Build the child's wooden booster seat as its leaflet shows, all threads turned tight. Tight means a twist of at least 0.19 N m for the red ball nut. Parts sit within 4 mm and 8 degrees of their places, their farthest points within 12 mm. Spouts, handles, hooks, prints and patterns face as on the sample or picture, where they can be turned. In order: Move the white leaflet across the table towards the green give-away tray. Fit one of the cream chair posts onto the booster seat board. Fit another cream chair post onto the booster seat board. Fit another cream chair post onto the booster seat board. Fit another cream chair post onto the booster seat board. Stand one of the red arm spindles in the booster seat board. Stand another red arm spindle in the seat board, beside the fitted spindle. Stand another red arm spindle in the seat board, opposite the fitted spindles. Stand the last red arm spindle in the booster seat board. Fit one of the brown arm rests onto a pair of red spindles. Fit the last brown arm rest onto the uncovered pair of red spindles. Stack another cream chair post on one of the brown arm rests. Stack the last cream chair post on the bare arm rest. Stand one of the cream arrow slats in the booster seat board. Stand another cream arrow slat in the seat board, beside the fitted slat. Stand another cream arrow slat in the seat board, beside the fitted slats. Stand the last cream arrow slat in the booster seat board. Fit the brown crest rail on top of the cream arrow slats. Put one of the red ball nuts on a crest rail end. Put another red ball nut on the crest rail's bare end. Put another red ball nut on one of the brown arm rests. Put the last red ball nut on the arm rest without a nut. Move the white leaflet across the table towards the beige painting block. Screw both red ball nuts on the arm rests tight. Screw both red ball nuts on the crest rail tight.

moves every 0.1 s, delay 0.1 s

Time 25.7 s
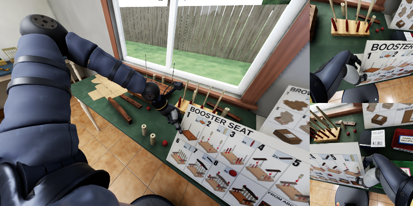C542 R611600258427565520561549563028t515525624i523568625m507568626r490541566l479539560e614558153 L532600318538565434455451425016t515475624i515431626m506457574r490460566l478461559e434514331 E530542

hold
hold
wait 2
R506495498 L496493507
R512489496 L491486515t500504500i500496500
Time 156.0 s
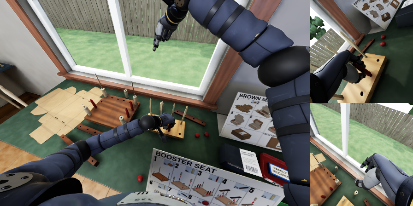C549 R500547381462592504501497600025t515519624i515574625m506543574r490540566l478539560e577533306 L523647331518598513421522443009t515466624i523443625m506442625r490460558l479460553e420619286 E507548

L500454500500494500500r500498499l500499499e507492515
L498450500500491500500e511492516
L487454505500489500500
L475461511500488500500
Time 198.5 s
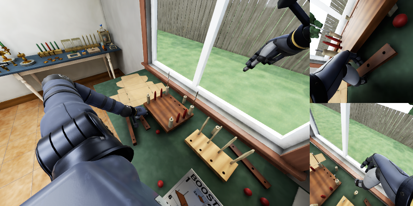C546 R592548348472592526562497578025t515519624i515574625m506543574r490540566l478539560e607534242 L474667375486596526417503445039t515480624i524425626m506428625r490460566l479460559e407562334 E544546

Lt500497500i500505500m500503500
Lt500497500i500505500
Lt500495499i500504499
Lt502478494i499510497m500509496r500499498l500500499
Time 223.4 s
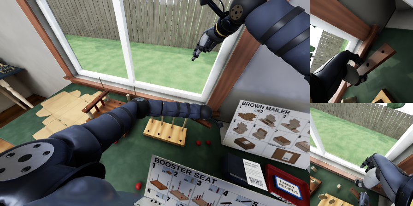C546 R545548373465592515531497595025t515519624i515574625m506543574r490540566l478539560e596533278 L567642359479596520438503422031t515476624i523430625m506430625r490459557l479459551e483587327 E524546

L493446502499514500500t501482495i499508498r500499499e478475517
L484448505500514500500t501479494i499509498m499511496r500498499e471476517
L475453509500515500500e463475517
L466461512500515500500t501480494
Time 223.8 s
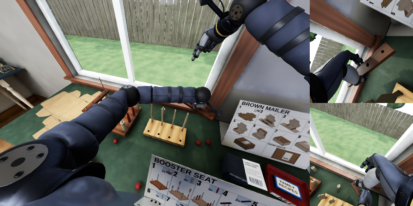C546 R545548373464592515531497595025t515519624i515574625m506543574r490540566l478539560e596533278 L561617362485596525421503439030t515475624i523430625m506430625r490457556l478458551e468573337 E524546

L459467515500514500500t501481495
L454475517499514500500
L451481517499513500500
L449484516500512500500
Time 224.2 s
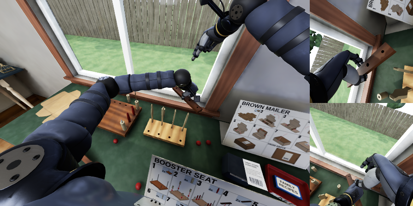C546 R545548373464592515531497595025t515519624i515574625m506543574r490540566l478539560e596533278 L542605369490596527409503458030t515475624i523430625m506430625r490457556l478458551e444568339 E524546

L449483514500513500500
L449483512499513500500t501482495i500508498m500510497e447488489
L448483509500513500500
L448483505500513500500
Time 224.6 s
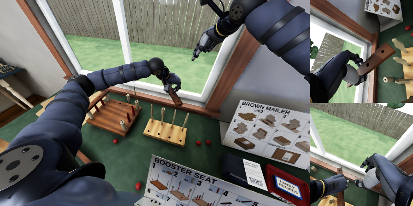C546 R545548373464592515531497595025t515519624i515574625m506543574r490540566l478539560e596533278 L522599374496596529404503474030t515475624i523430625m506430625r490457556l478458551e427564337 E524546

L448484501500513500500
L447483498500513500500t501483496i499507499
L447483495499513501500m500509497
L448484491499513501500
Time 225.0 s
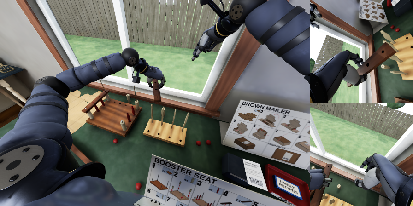C546 R545548373464592515531497595025t515519624i515574625m506543574r490540566l478539560e596533278 L499591374502596529400504494031t515476624i524430625m506430625r490457556l478458551e406561328 E524546

L449484488500512500500t501484496
L449484487500512500500t501485496i499506498m499508497
L449485486499513501500t500486497
L448486486499513501500t500487497i499505499m500508498
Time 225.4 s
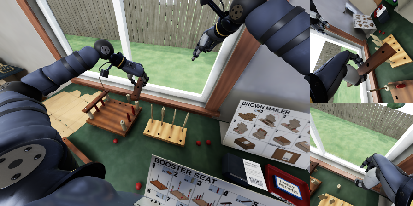C546 R545548373464592515531497595025t515519624i515574625m506543574r490540566l478539560e596533278 L473583368508595529401504515031t515476624i523430625m506430625r490457556l478458551e388557312 E524546

L451491487499513501500t501485496i500506499
L467511491499513501500t501482495i500508499m500510497
L483532496499511501500
L494535499499507501500t501483496
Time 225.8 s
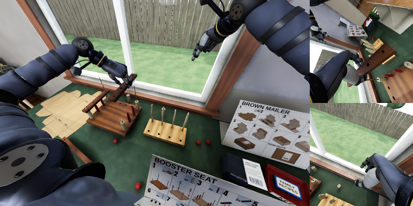C546 R545547373465592515531497595025t515519624i515574625m506543574r490540566l478539560e596533278 L459584364513595527405504532031t515475624i524430625m507430625r490457556l478458551e382555305 E524546

L499525501t501485496i499506498m499509497
L501512500t500489498i499505499m499507498
L500503499t500492498i499503499m500506498
hold
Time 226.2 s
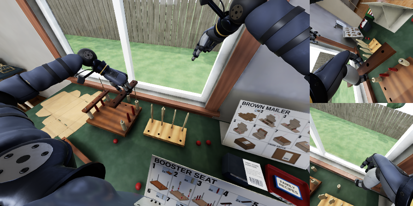C546 R545548373465592515531497595025t515519624i515574625m506543574r490540566l478539560e596533278 L458594364514596526407504535031t515476624i523430625m506430625r490457556l478458551e381556303 E524546

Lt500491498
Lt501488498i500504499
L501500499t501486497i500505499m499507498
L502500497501499501500
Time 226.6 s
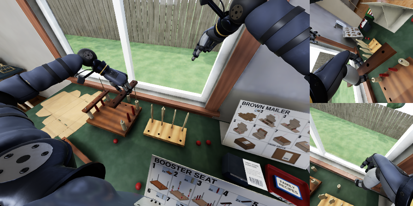C546 R545548373465592515531497595025t515519624i515574625m506543574r490540566l478539560e596533278 L458594364513596526407504535031t515476624i523430625m507430625r490457556l478458551e381556303 E524546

Lt501486497i499506499m499508498
L500499499501499500500
hold
Lt500487497i500505499
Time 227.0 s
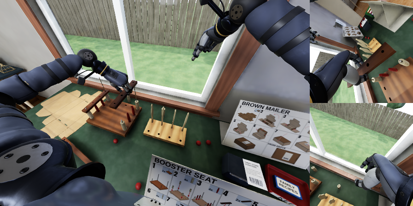C546 R545548373465592515531497595025t515519624i515574625m506543574r490540566l478539560e596533278 L458594364513595527406503534031t515476624i523430625m506430626r490457556l478458551e381556303 E524546

Lt500489498m500507498
L500500500i500504499
L500501501t500490498m500506498
L501504501501500501500
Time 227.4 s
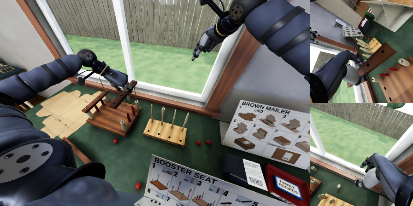C546 R545548373465592515531497595025t515519624i515574625m506543574r490540566l478539560e596533278 L458594364513595527406503534031t515476624i524430625m506430626r490457556l478458551e381556303 E524546

L501506500t500490498
L500506499i500503499
L500505500
L500505500
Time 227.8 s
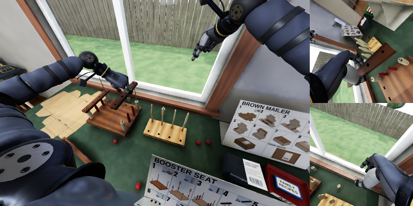C546 R545548373465592515531497595025t515519624i515574625m506543574r490540566l478539560e596533278 L458597364512595528406502534031t515476624i524430625m506430626r490457556l478458551e381556303 E524546

L500505500i499504500
L500503499t500489498
Lt500488498
Lt500489498i500504499
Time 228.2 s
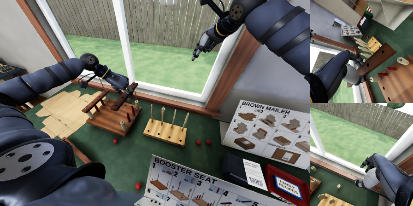C546 R545548373465592515531497595025t515519624i515574625m506543574r490540566l478539560e596533278 L458598364512595528406502534031t515476624i523430625m506430626r490457556l478458551e381556302 E524546

Lt500491498
L500501500t500493498i500502499m500505498
L500508500t500494499m500504499r500501501l500500501
L500516500t500493499
